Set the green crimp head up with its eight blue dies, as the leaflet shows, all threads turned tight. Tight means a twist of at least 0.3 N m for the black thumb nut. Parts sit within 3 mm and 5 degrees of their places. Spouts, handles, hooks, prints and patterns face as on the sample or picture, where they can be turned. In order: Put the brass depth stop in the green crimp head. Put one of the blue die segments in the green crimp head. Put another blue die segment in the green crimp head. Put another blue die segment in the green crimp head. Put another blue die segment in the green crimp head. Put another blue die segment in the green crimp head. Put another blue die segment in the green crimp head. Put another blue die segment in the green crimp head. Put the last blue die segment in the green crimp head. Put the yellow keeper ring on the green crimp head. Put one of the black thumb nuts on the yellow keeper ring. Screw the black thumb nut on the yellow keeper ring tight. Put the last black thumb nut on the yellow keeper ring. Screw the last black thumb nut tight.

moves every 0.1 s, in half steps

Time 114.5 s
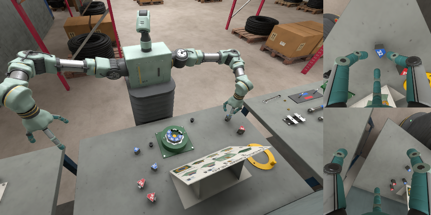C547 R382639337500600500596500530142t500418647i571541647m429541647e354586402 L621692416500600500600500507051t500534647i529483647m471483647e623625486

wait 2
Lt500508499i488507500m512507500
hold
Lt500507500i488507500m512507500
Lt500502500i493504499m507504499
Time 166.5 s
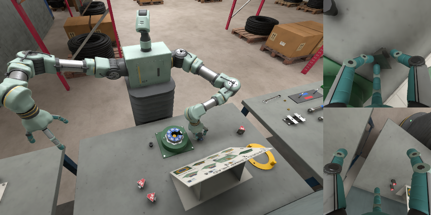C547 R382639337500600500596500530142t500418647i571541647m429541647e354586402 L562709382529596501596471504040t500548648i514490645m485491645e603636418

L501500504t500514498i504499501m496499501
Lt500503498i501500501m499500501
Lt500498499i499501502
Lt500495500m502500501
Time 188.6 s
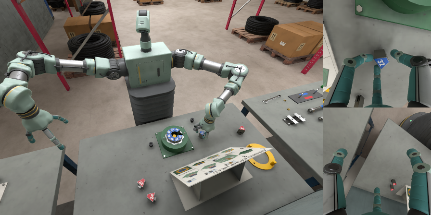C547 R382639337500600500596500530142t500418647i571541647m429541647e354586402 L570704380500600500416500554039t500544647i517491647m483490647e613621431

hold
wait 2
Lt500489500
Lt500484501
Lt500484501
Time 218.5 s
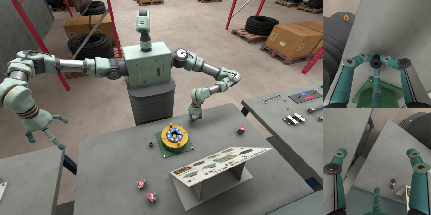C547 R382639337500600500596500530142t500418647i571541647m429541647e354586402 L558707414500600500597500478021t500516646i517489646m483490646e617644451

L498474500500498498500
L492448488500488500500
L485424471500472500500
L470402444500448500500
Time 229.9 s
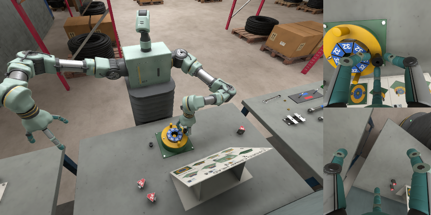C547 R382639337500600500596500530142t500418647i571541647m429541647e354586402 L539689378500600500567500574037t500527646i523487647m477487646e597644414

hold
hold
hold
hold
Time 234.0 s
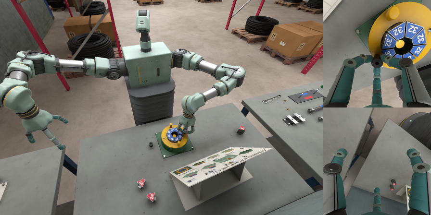C547 R382639337500600500596500530142t500418647i571541647m429541647e354586402 L539690378500600500404500472022t500518646i515489646m483490646e598612411

L502498500500658500500t500485492i482514488m522509488
L502498500500658500500
L502498500500656500500
L502498500500656500500m521509488
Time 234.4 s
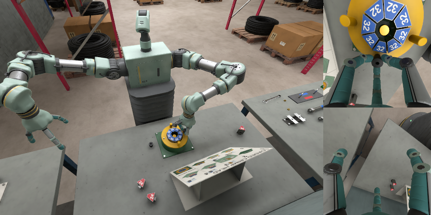C547 R382639337500600500596500530142t500418647i571541647m429541647e354586402 L539690378500600500413500550022t500519646i515490646m484490646e596607410

L502498500500658500500
L502498500500658500500
L502498500500658500500
L502498500500650500500
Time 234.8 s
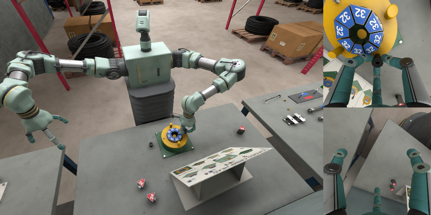C547 R382639337500600500596500530142t500418647i571541647m429541647e354586402 L539690378500600500476500597022t500520646i516491646m485490646e595602410

L502498500500612500500i480511488m520508489
L502498500500568500500
hold
hold
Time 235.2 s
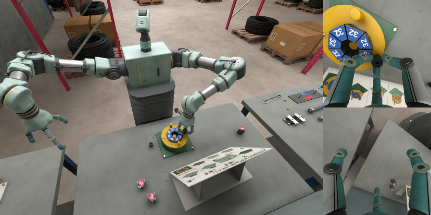C547 R382639337500600500596500530142t500418647i571541647m429541647e354586402 L538690378500600500532500595022t500519646i516490646m485490645e593599409

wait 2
L502496500t500487494i485509492m515507492
Lt500496499i495503498m505502498
L502494500t500501500i501500500m499500500
L502494500500496500500t500502500i501499500m498499500
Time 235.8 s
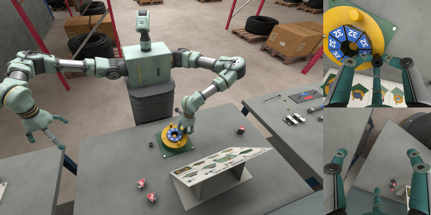C547 R382639337500600500596500530142t500418647i571541647m429541647e354586402 L539690378500600500535500594023t500520647i517490647m484490646e593599409

L502494502500480500500t500503500i502498500m497498500
L502496502500456500500t500503500i503498500m497497500
L499496504500418500500t500504499i505497499m496498500
L499496504500384500500t500503500i504498500m496498501
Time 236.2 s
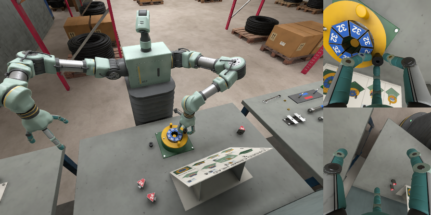C547 R382639337500600500596500530142t500418647i571541647m429541647e354586402 L539689378500600500524500597031t500524647i520488647m481488646e594600409

L501496504500360500500
L502496502498348500500
L502496502498344500500
L501498504498342500500m499500500
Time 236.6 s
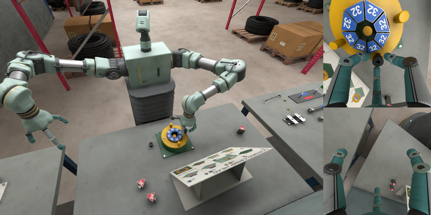C547 R382639337500600500596500530142t500418647i571541647m429541647e354586402 L539689378500600500448500585037t500527647i523487647m478486647e596604410

L501498504500342500500
L501498504500342500500
L502498502500342500500
L502498502500342500500
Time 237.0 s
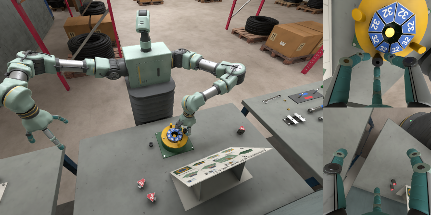C547 R382639337500600500596500530142t500418647i571541647m429541647e354586402 L539689378500600500402500521037t500527647i523487647m477486647e597609411

L502498502498342500500
L502498502498342500500
L501498504498342500500
L501498504500342500500
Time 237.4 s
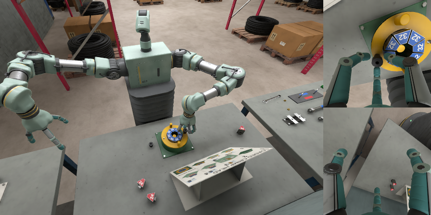C547 R382639337500600500596500530142t500418647i571541647m429541647e354586402 L539689378500600500412500452037t500527647i523487647m477486647e599614411

L500498502500342500500
L500498502500342500500
L500498502500342500500
L502498502500342500500
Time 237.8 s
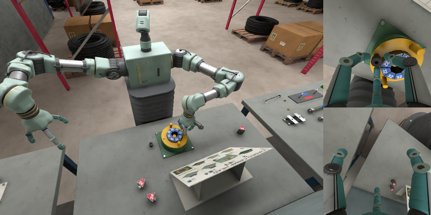C547 R382639337500600500596500530142t500418647i571541647m429541647e354586402 L539689378500600500484500401037t500527647i523487647m477486647e600621412

L502498502500342500500
L502498502500342500500
L502498502500342498500
L501498504500342498500
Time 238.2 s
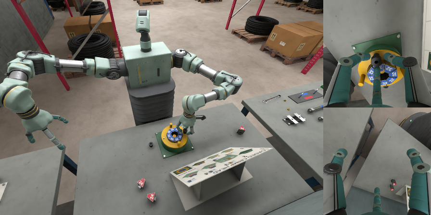C547 R382639337500600500596500530142t500418647i571541647m429541647e354586402 L539689378500600500552500415037t500527647i523487647m477486647e600627413

L499498504500342498500
L499498504498342500500
L500498502498342500500
L502498502498342500500
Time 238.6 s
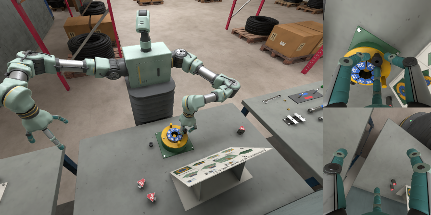C547 R382639337500600500596500530142t500418647i571541647m429541647e354586402 L539689378500600500599500489037t500527647i523487647m477486647e599634413

L502500502500342500500
L501502504500350500500
L501502504500388500500
L502500502500432500500
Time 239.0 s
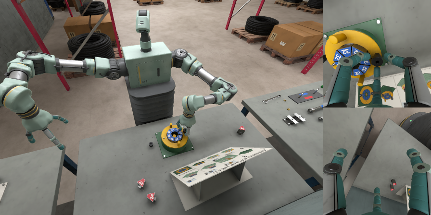C547 R382639337500600500596500530142t500418647i571541647m429541647e354586402 L539689378500600500579500561037t500527647i523487647m477486647e598641414

hold
hold
hold
hold
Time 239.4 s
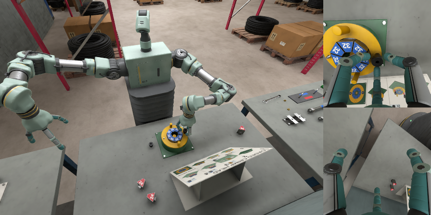C547 R382639337500600500596500530142t500418647i571541647m429541647e354586402 L539689378500600500570500571037t500527647i523487647m477486647e598643414

Lt500495500i496502500m503502500
Lt500494500i496503500m504503500
L499498504i495503500m504503500
Lt500494500i495503500m504503500
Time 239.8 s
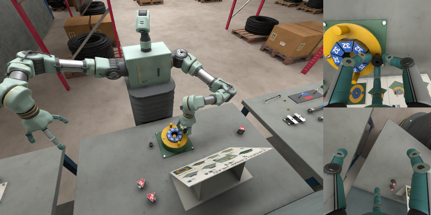C547 R382639337500600500596500530142t500418647i571541647m429541647e354586402 L539689378500600500570500571028t500522647i519489647m481489647e598643414

Lt500499500i495503500m504503500
Li498501500m504502500
Lt500495498i496503498m503502498
Lt500488495i489507494m511506494
Lt500482492i481511489m518510490
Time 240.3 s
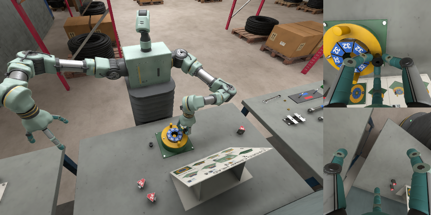C547 R382639337500600500596500530142t500418647i571541647m429541647e354586402 L538689378500600500570500571024t500521647i517490647m483491646e597643414

L502498502t500481491i479512488m520511489
Lm519511489
Li480512488
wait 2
L502498502500506500500
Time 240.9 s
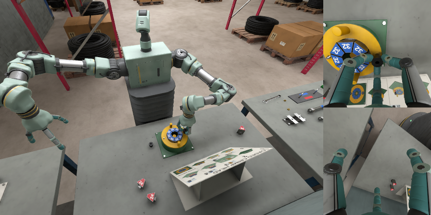C547 R382639337500600500596500530142t500418647i571541647m429541647e354586402 L539689378500600500570500571022t500519647i516490646m484491646e597643414

L502498502500542500500
L502498502500586500500
L502500502500622500500
L502498500500642502500
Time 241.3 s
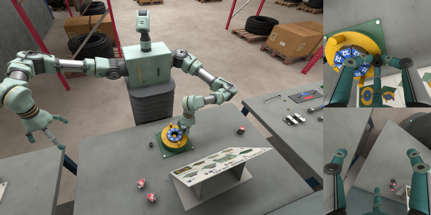C547 R382639337500600500596500530142t500418647i571541647m429541647e354586402 L539689378500600500585500553022t500519647i516490646m483491646e598640414

L502500500500648502500
L502498500500652502500
L502498500500652502500i481514488
L500498500500652500500
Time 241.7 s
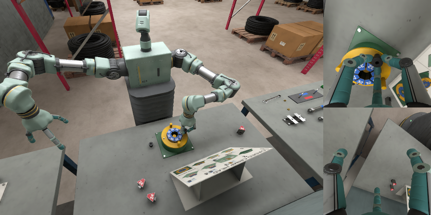C547 R382639337500600500596500530142t500418647i571541647m429541647e354586402 L539689378500600500598500481022t500519646i516489646m483491646e599633413

L500498500500652500500
L500498500500652500500
L500498500500654502500
L502498500500654502500
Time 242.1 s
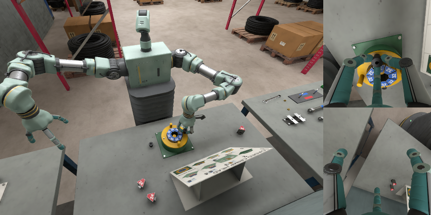C547 R382639337500600500596500530142t500418647i571541647m429541647e354586402 L539690378501600500548500412022t500519646i516490646m484491646e599626412

L502498500500654502500
L500498500500654502500
L500498500500654500500
L500498500500652500500t500484492i482515488m520511488
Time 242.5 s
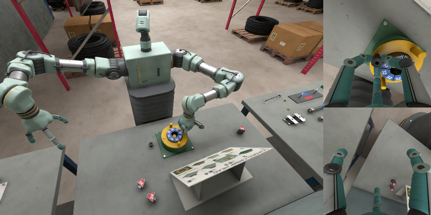C547 R382639337500600500596500530142t500418647i571541647m429541647e354586402 L539690378500600500481500402022t500518646i516489646m483491646e599619412

L500498500500652500500
L500498502500652502500
L502498500500654502500
L502498500500654502500
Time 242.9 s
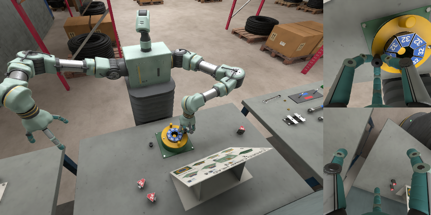C547 R382639337500600500596500530142t500418647i571541647m429541647e354586402 L538690378500600500412500452022t500518646i516489646m483491646e598614411

L502498500500654502500
L502498500500654500500
L502498500500654500500
L502498500500654500500
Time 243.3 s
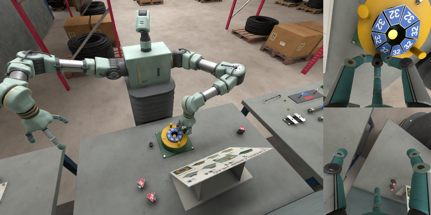C547 R382639337500600500596500530142t500418647i571541647m429541647e354586402 L539690378500600500402500519022t500519646i515490646m483491646e597608410

L502498502500652500500i483515488m521509488
L502498500500652500500
L502498502500652500500
L500498500500654500500
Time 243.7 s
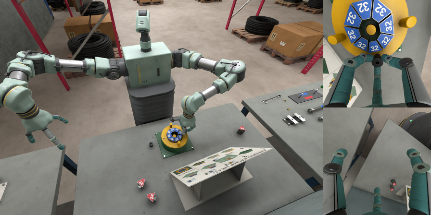C547 R382639337500600500596500530142t500418647i571541647m429541647e354586402 L539690378500600500452500588022t500520646i516491646m484491646e595604410

L500498500500654502500
L502498500500646500500
L502498500500610500500
hold
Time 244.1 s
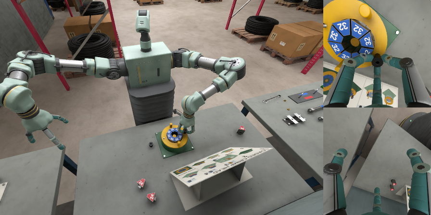C547 R382639337500600500596500530142t500418647i571541647m429541647e354586402 L539690378500600500524500597022t500520647i516491646m484491646e593599409

L502498502500530500500
hold
hold
hold
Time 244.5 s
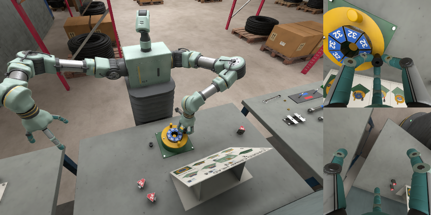C547 R382639337500600500596500530142t500418647i571541647m429541647e354586402 L539690378500600500537500593022t500519646i517491646m484491646e593599409

Lt500487495i486511492m514508493
L502496500t500496499i495504498m505503498
L502494500t500501500i501500500m499500500
L502494502500498500500t500502500i502499500m498499500
L502494502500480500500t500503499i502499499m497498499
L502496502500456500500t500503499i503498499m497497499
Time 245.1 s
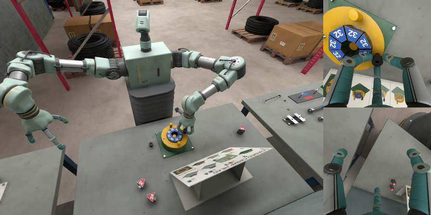C547 R382639337500600500596500530142t500418647i571541647m429541647e354586402 L539689378500600500536500593027t500522647i519490647m482490646e593599409

L500496502498418500500t500504499i504497499m496497500
L499498504498386500500t500503500i503497500m496498501
L501496504498362500500
L501496504500350500500i501499501m498499501
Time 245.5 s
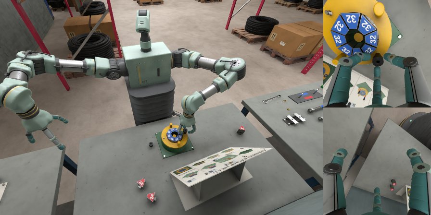C547 R382639337500600500596500530142t500418647i571541647m429541647e354586402 L538689378500600500488500599036t500526646i522487646m478487646e594601409

L502496502500344500500
L502496502500342500500
L502498502500342500500
L501498504498342500500
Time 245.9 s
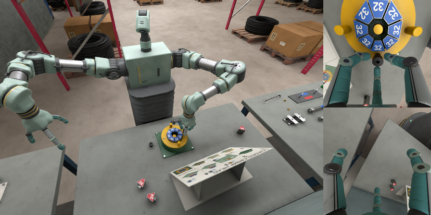C547 R382639337500600500596500530142t500418647i571541647m429541647e354586402 L538689378500600500427500568037t500527646i523487647m477487646e596606410

L501498504498342500500
L501498504498342500500
L502498502500342500500
L502498502500342500500
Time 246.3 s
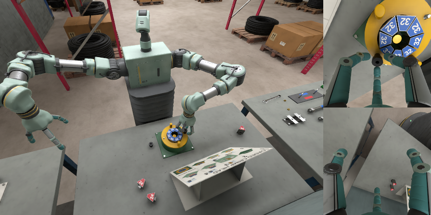C547 R382639337500600500596500530142t500418647i571541647m429541647e354586402 L539689378500600500401500484037t500527646i523487647m477487646e598611411

L502498502500342500500
L502498502500342500500
L499498504498342500500
L499498504498342500500
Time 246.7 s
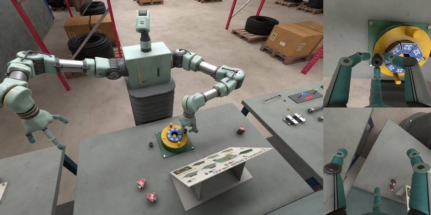C547 R382639337500600500596500530142t500418647i571541647m429541647e354586402 L539689378500600500444500417037t500527646i523487647m477487646e599617412

L499498504500342498500
L502498502500342500500
L502498502500342500500
L502498502500342500500
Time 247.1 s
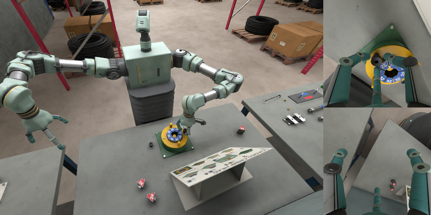C547 R382639337500600500596500530142t500418647i571541647m429541647e354586402 L538689378500600500521500402037t500527646i523487647m477487646e600623412

L502498502500342500500
L502498502500342500500
L502498502500342498500
L502498502500342498500
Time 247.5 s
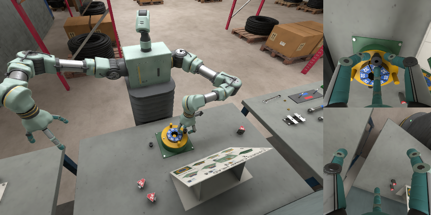C547 R382639337500600500596500530142t500418647i571541647m429541647e354586402 L539689378500600500586500448037t500527646i523487647m477487646e600630413

L499498504500342498500
L499500504500342500500
L499502504498342500500
L502502502498350500500
